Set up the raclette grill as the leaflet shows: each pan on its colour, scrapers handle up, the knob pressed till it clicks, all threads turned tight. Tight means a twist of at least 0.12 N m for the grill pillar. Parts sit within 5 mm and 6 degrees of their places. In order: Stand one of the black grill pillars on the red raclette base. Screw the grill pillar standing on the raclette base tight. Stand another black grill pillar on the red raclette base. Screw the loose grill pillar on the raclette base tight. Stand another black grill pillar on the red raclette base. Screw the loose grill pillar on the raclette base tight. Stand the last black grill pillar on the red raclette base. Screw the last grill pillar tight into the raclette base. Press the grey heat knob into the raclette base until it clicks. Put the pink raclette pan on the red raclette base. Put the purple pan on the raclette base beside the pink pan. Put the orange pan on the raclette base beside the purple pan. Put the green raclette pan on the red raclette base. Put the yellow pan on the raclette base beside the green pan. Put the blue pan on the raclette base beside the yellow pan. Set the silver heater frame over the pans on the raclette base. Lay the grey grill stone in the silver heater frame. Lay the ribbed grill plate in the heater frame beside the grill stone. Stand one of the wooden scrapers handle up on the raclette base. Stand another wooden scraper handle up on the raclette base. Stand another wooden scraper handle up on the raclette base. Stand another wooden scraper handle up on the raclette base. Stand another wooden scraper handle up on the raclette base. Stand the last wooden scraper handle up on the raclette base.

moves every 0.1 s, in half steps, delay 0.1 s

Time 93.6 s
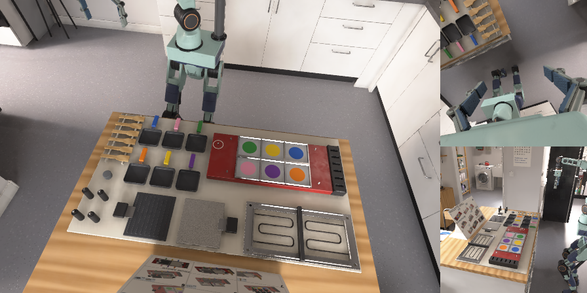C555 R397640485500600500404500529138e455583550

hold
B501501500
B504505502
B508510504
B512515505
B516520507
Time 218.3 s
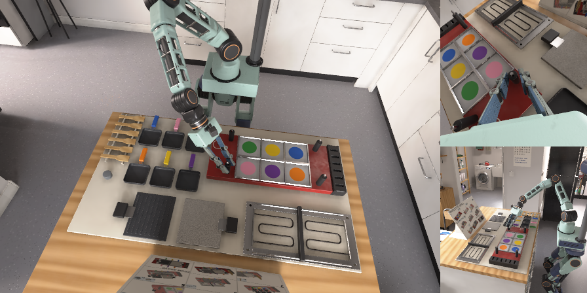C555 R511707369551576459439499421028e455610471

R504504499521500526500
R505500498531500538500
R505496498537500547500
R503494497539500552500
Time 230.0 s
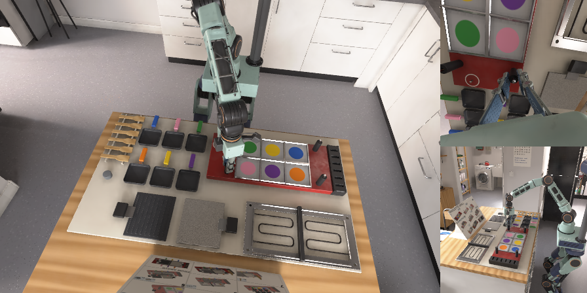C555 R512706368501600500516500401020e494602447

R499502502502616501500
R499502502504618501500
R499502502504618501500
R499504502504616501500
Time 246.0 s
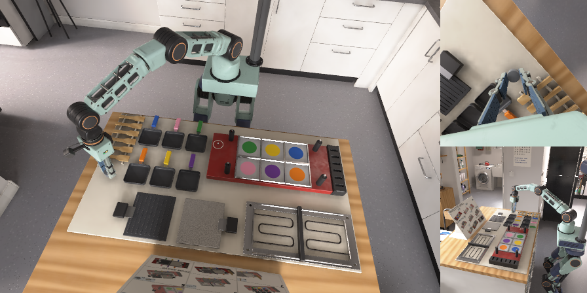C555 R401717368494600493421499561030e463632438

R595456531500494500500
R611460534503492499500
R617464536503492499500
R620470538503492499500
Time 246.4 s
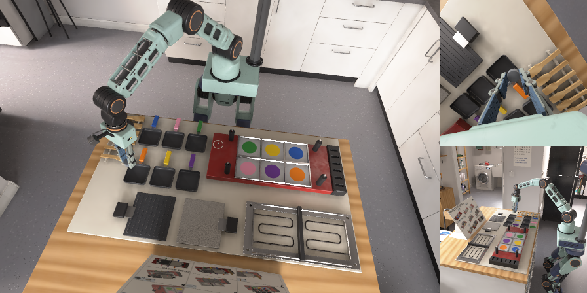C555 R423707375493599492417499556030e476611446

R622474540503492497500
R622480540503492497500
R622486538503492497500
R620492538501490498500
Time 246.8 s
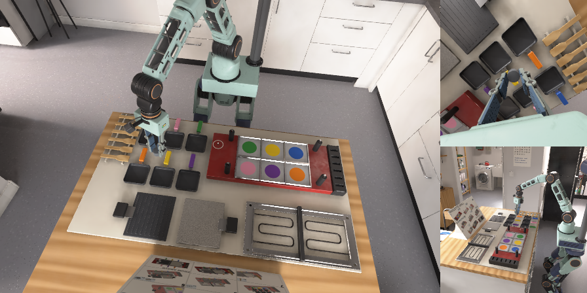C555 R447702383494599492415499552030e492596457

R622496538501490498500
R622500538503492499500
R624504539503492497500
R620510538503490497500
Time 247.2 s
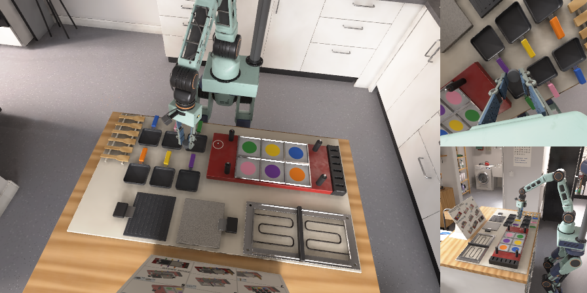C555 R477701392495599491411499545030e503588469

R614514537501492498500
R596516529501494498500
R572516523501494498500
R544514513
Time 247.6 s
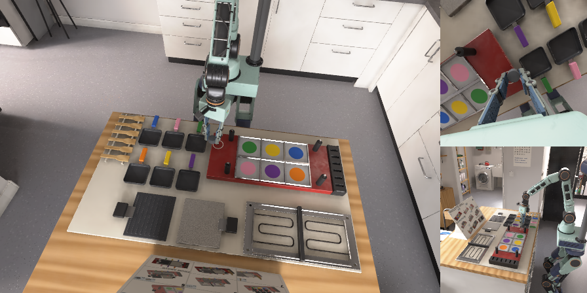C555 R500704399496600491408500540030e510585477

R521510507
R508504503
hold
hold
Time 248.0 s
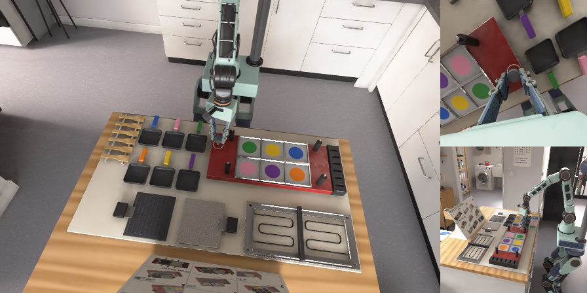C555 R505706401497600491408500539030e511584478

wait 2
R498506499
R498514499
R500522500502500501500
R500522500
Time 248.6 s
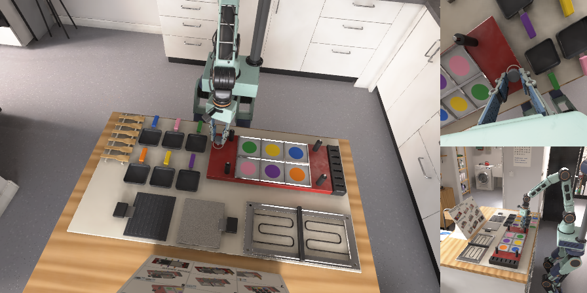C555 R504708401497600492408500539030e511585477

R500516500
R500510500
R500506500
hold
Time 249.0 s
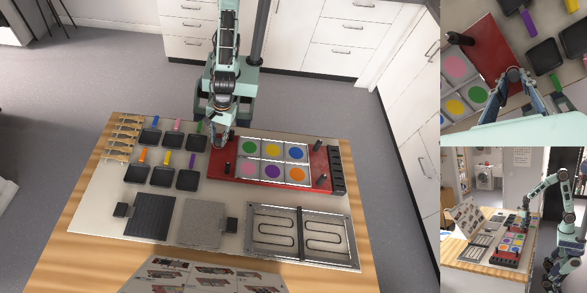C555 R504711401496600492408500539030e511585474

hold
hold
R500504500
R500510500
R500514500
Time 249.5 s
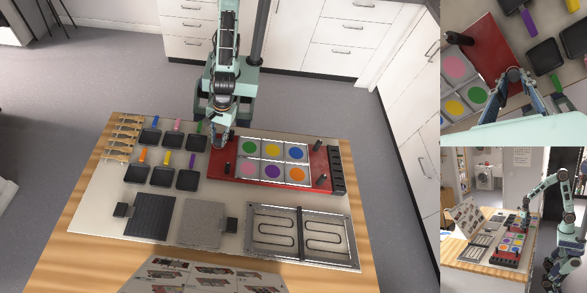C555 R504712401496600492408500539030e511586473

R500514500
R500516500
R500520500
hold
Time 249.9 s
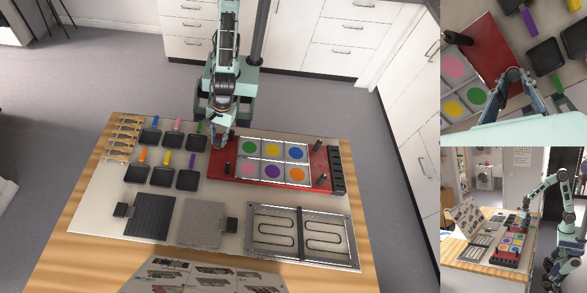C555 R504713401496600492408500539030e511586473

hold
R500514500
R500510500
R500508500
hold
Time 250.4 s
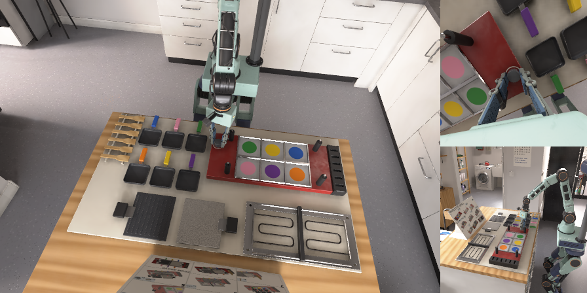C555 R504713401496600492408500539030e511586473

R500506500
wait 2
R500502500
R500500500
hold
R500498500
